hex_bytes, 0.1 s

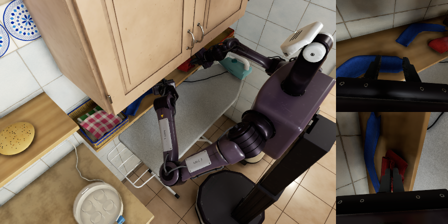R 133 964 1056, -57 69 44, 59 72 -37, 4. L -59 911 849, -26 50 83, 96 0 29, 44. Base. Camera 2140, -1 81 58, 100 2 0

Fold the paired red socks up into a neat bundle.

7FD80A8057D980C7F0FF880080080080080080098F800800800
